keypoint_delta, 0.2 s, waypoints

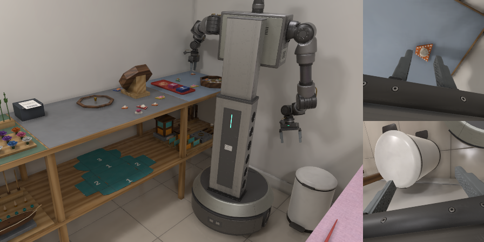R 765 889 1734, 12 90 -41, -76 35 55, 110. L 116 598 2456, -5 100 3, 57 0 82, 40. Base. Camera 1423, 1 40 92, 100 -3 0

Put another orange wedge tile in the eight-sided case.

R500500500 L500500500499500500499500500 B500500500
